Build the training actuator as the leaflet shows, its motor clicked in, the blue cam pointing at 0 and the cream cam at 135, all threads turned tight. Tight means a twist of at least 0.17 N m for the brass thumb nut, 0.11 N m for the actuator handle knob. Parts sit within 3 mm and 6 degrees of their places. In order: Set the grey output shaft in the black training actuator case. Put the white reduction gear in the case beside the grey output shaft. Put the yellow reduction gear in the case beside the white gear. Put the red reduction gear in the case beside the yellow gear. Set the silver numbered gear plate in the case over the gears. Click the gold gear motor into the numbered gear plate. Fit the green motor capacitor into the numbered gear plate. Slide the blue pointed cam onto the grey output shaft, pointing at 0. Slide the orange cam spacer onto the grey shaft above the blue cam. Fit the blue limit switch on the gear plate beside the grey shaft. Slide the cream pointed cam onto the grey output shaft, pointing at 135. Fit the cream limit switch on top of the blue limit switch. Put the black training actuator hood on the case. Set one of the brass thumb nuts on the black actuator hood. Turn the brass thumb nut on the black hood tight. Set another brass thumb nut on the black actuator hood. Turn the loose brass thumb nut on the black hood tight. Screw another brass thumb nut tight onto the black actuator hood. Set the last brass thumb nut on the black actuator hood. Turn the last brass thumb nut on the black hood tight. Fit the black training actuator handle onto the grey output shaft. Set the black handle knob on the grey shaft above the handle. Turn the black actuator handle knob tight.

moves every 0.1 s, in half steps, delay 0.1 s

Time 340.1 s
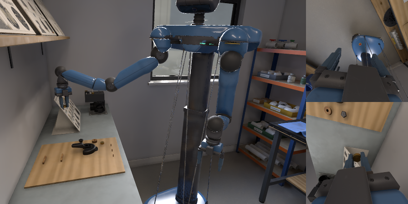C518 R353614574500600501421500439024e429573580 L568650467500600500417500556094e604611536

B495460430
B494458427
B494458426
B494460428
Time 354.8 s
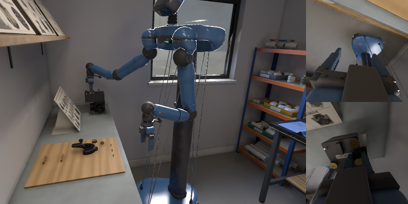C518 R361624709500600500468500595028e431577670 L495650510500600500455500589094e562611550

R516494518
R466498500
R435504480
R440502477
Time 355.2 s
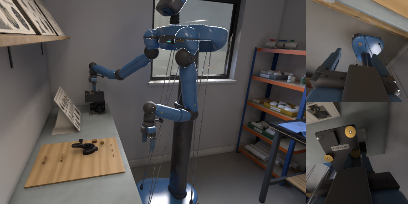C518 R358623709500600500468500595028e427571671 L497650509499600500455500589094e563611550

R484504483
R535502502
R563496517
R541496513
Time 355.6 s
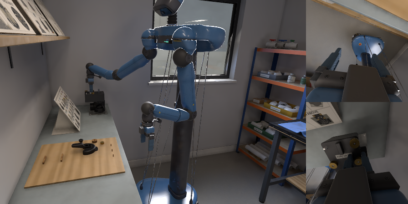C518 R360624709500600500468500595028e431577670 L495650510500600500455500589094e562611550

R494496501
R479498495
hold
hold
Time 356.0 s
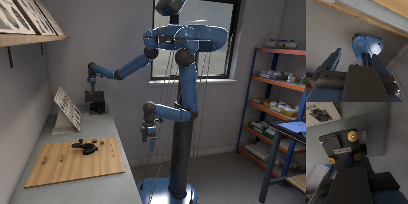C518 R360623708500600500469500595028e429575670 L497650509500600500455500589094e563611550

R499500503500500500472
hold
hold
R502498499
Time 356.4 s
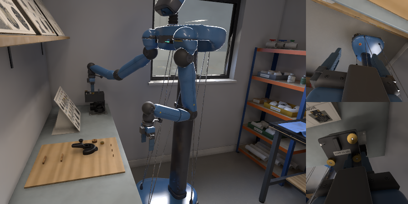C518 R360623709500600500468500595024e429574670 L496650509500600500455500589094e563611550

hold
hold
hold
hold
R500498500500516500500
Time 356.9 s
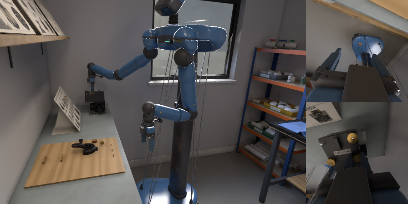C518 R360623709500600500469500595024e429574670 L496650509500600500455500589094e563611550

R500498500500532500500
R500498500500538500500
R500498500500540500500
R501498502500542500500
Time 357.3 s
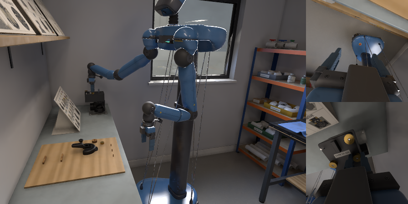C518 R359623709500600500490500599023e429574670 L496650509500600500455500589094e563611550

R501498502500542500500
R501498502500542500500
R500498500500542500500
R500498500500540500500
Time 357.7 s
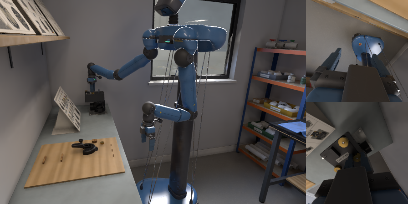C518 R359623709500600500519500598024e429574670 L496650509500600500455500589094e563611550

R501498502500538500500
R501500502500524500500
hold
hold
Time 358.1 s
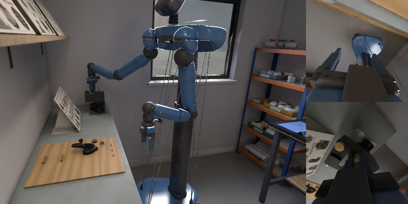C518 R359623709500600500540500592024e429574671 L496650509500600500455500589094e563611550

R501500502500514500500
R501500502500526500500
R501500502500530500500
R501500502500530500500
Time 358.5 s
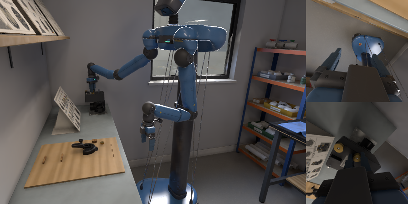C518 R359623709500600500550500587024e429574671 L496650509500600500455500589094e563611550

R501500502500520500500
hold
hold
R501500502500514500500
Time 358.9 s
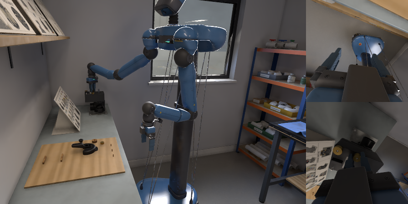C518 R359623709500600500559500581023e429574671 L496650509500600500455500589094e563611550

R501500502500526500500
R501500502500532500500
R501500502500530500500
R503500501500518500500
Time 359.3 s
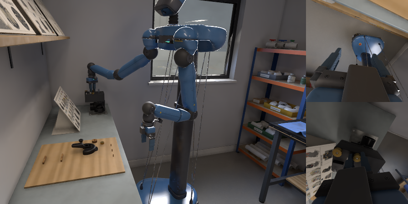C518 R359623709500600500571500570024e429574671 L496650509500600500455500589094e563611550

hold
hold
R503500501500502500510
R503500501500502500509
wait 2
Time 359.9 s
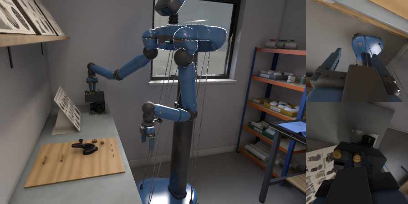C518 R359623709500600500575501566024e429574671 L496650509500600500455500589094e563611550

hold
R500498500
hold
hold
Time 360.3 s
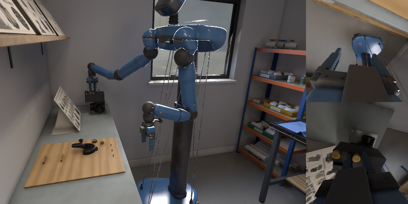C518 R360623709500600500575500566033e429574671 L496650509500600500455500589094e563611550

hold
hold
hold
R500484500
R500464496501498502506
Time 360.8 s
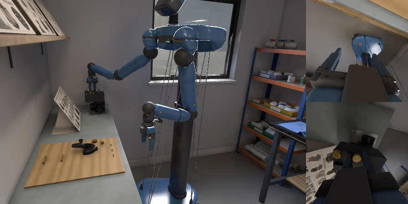C518 R360623709500600500575500566033e429574671 L496650509500600500455500589094e563611550

R505442479505494506500
R514436459509490513500
R524466433509482518500
R530502412509472518500
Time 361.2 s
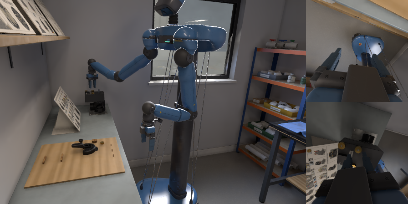C518 R361611703492600504571503570039e434584664 L496650509500600500455500589094e563611550

R533522404508470516500
R532528402508472511500
R534530401505472506500
R535530403502470504500
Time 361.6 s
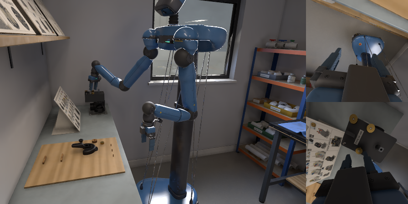C518 R368616681480598508553504584039e447598651 L496650509500600500455500589094e563611550

R537530404501472502500
R536528402503472501500
R536528402502472499500
R537528404501472497500
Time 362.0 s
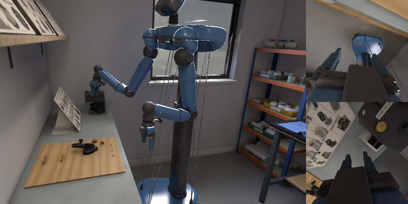C518 R376622660477597505534503594039e459606641 L496650509500600500455500589094e563611550

R537528404500472496500
R537528404500472496500
R537528404499472494500
R537528404499472494500
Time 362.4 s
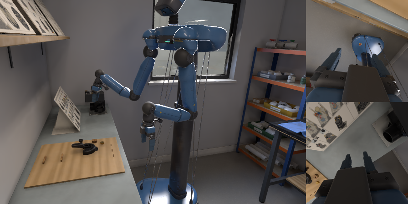C518 R384628638479598501513501599039e468610635 L496650509500600500455500589094e563611550

R536528402501472493500
R539528403500472491500
R540528404500472491500
R538528405500472491500
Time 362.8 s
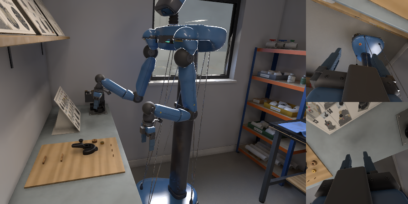C518 R393635616485599498491501600039e474611630 L496650509500600500455500589094e563611550

R537528404502472490500
R537528404502472487500
R538528405502472487500
R538528405503472489500
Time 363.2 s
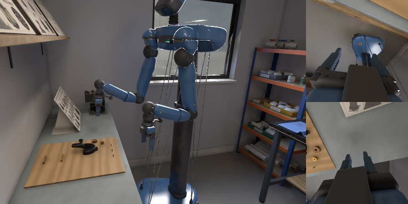C518 R401641595494600498470500595039e474611625 L496650509500600500455500589094e563611550

R538526405504472491500
R538526405503470494500
R536526404501470497500
R536528404499472498500
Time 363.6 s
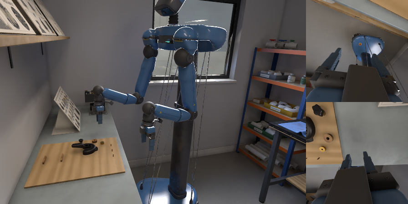C518 R410648574500600501449499586039e473609618 L496650509500600500455500589094e563611550

R537526406497474499500
R534526410497474499500
R531528413498474501500
R528530424500478500500
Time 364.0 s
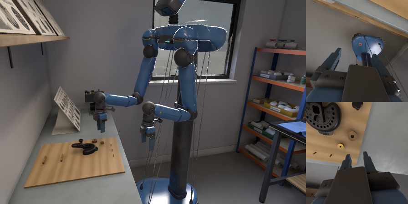C518 R418654553500600500433500574039e472607609 L496650509500600500455500589094e563611550

R518528448500484500500
R508526473497492499500
R504522491
R502516499
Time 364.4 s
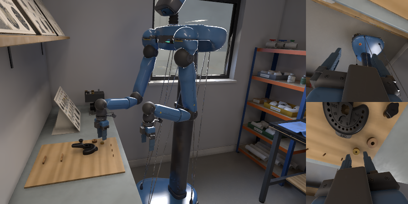C518 R421660543500600500425500567039e471606605 L496650509500600500455500589094e563611550

R500508500
hold
hold
R499512498
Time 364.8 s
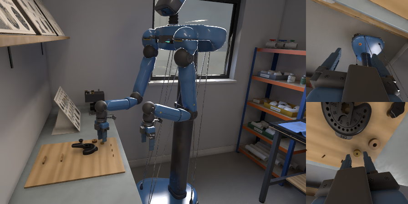C518 R421662543500600500426500567039e471606605 L496650509500600500455500589094e563611550

R497526499
R497528499
R498524501
R500514500
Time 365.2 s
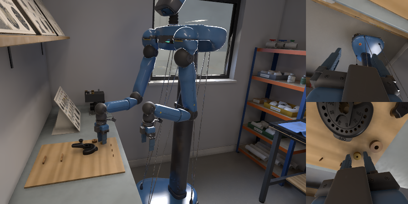C518 R421667543500600500426500567039e471605605 L496650509500600500455500589094e563611550

hold
hold
R500498500501500502461
hold
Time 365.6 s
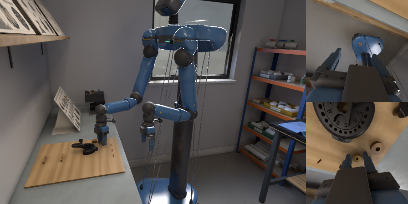C518 R421668543500600500426500567039e471605605 L496650509500600500455500589094e563611550

hold
hold
hold
hold
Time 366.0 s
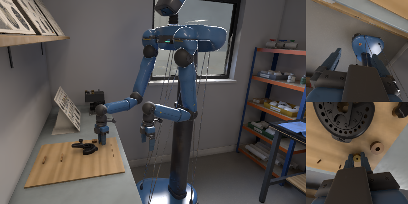C518 R421668543500600500426500567024e471605605 L496650509500600500455500589094e563611550

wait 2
R500492500
R498482505500498500500
R487460527500494500500
R474444554500490500500
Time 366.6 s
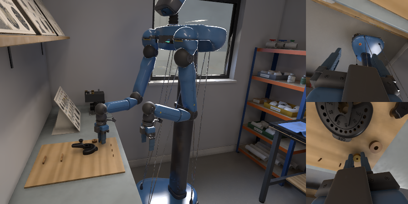C518 R420663545499600500424500565024e471606606 L496650509500600500455500589094e563611550

R464450578500488500500
R457462590502486499500
R455468594502484499500
R455468594500482500500
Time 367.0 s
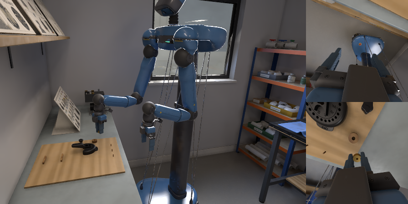C518 R411654564500600500418500557024e471608615 L496650509500600500455500589094e563611550

R455470594502482499500
R455468594503484501500
R455468594501484502500
R455470594501484502500
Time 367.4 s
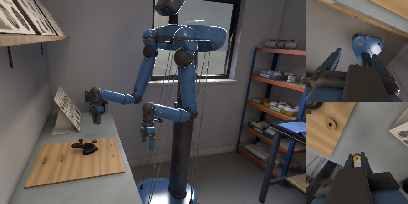C518 R401647584500600499411500545024e469609621 L496650509500600500455500589094e563611550

R452468593500484504500
R451468591499484507500
R452468593498484510500
R452468593501484511500
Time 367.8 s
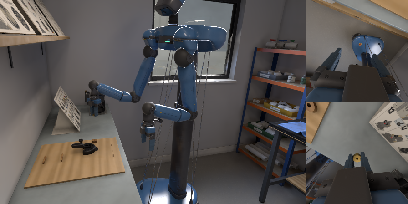C518 R390640605495600498406496534024e466609626 L496650509500600500455500589094e563611550

R452468593504484512500
R454468592503484510500
R454468592504484507500
R452468593505484506500
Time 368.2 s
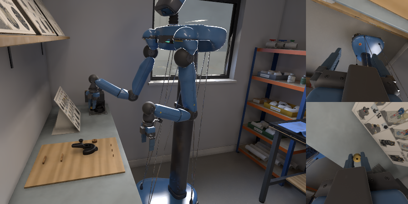C518 R380633626488599498403489522024e460607632 L496650509500600500455500589094e563611550

R452468593505484506500
R455468594507484505500
R455468594508484503500
R455468594506484499500
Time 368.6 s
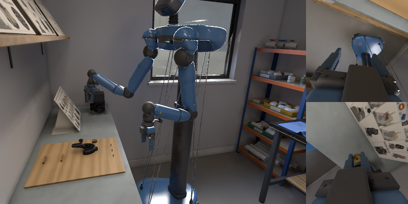C518 R369626647485599501401485509024e450602639 L496650509500600500455500589094e563611550

R456468593505484497500
R457468590504484495500
R459468589503486492500
R462470586501486488500
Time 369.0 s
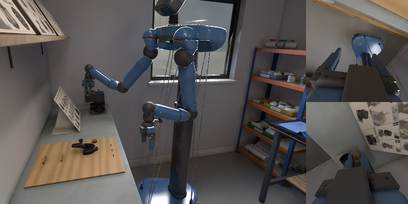C518 R360619668490599502401490496024e438592649 L496650509500600500455500589094e563611550

R465474579498486488500
R467482571499486489500
R476492553498490492500
R485502533499494494500
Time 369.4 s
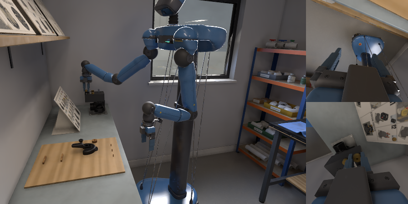C518 R353616683499600500401499487024e427578658 L496650509500600500455500589094e563611550

R494508514
R500512504
R500512500
R500508500
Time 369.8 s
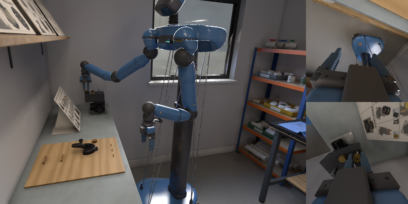C518 R352618685500600500401500485024e426577659 L496650509500600500455500589094e563611550

hold
hold
hold
R500504500
R499508498
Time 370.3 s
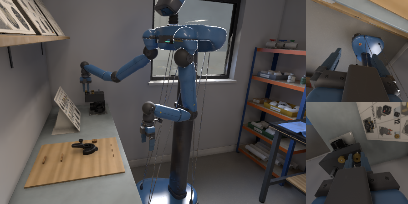C518 R352619685500600500401500486024e426577659 L496650509500600500455500589094e563611550

R499510498
R500512500
hold
hold
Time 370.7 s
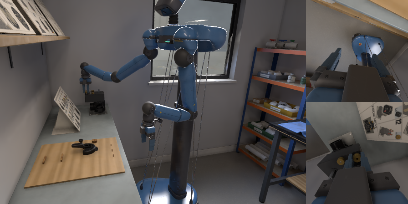C518 R352621685500600500401500486024e426577659 L496650509500600500455500589094e563611550

hold
R500506500
R500512500
hold
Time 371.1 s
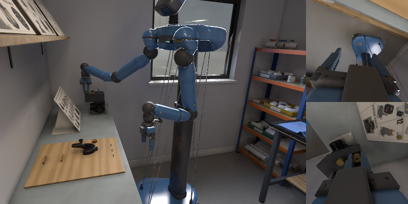C518 R352623685500600500401500486024e426577659 L496650509500600500455500589094e563611550

hold
R502502499500540500500
R502502499500578500500
R502502499500590500500
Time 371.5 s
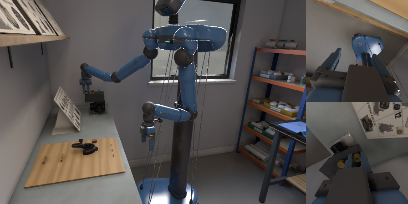C518 R352623685500600500401500515024e426578659 L496650509500600500455500589094e563611550

R502502499500590500500
R502502499500592500500
R502502499500592500500
R502502499498592501500
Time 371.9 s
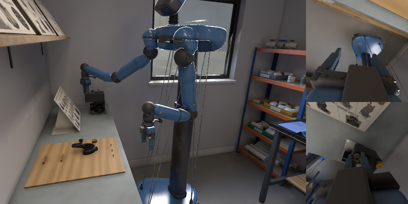C518 R352623685500600500433500574024e426578659 L496650509500600500455500589094e563611550

R502502499498586501500
R502502499500554500500
hold
hold
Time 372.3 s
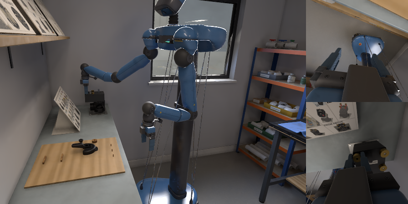C518 R352623685499600500469500595024e427578659 L496650509500600500455500589094e563611550

hold
R502502499500500500510
R502502499500500500504
hold
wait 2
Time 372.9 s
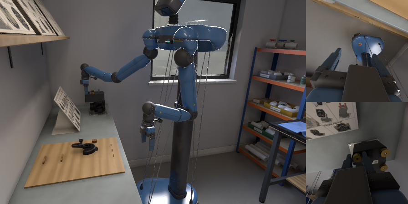C518 R352623685499600500469500595034e427578659 L496650509500600500455500589094e563611550

hold
hold
hold
R509500504
R525502509
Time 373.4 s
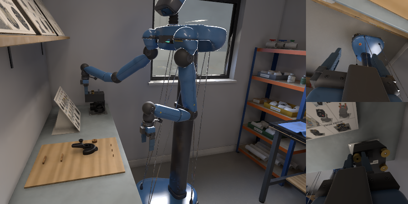C518 R353623685499600500469500595028e427579659 L496650509500600500455500589094e563611550

R529502512
R515500510
R483500502
R445500486
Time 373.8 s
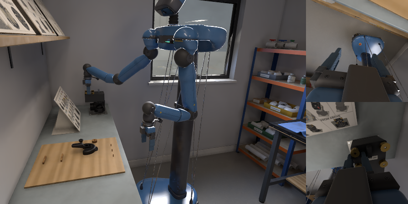C518 R355624687500600500469500595029e429580659 L497650509500600500455500589094e563611550

R440498480500500500500
R466500479
R513502491
R557500510
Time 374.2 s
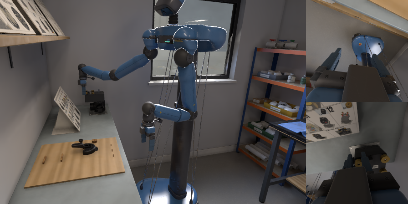C518 R348624683500600500468500595029e424575658 L496650509500600500455500589094e563611550

R563498521
R534496521
R489496508
R444500489
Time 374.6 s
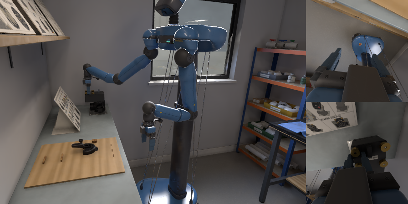C518 R356623687499600499469500595028e429580659 L497650509500600500455500589094e563611550

R437502479
R466502479
R515502490
R557498510
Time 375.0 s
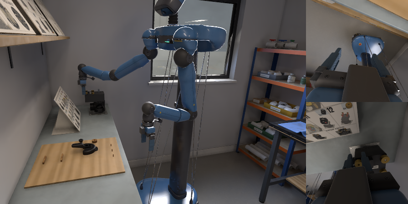C518 R348624683500600500468500595029e424576658 L496650509500600500455500589094e562611550

R566496522
R535496520
R486498507
R443502490
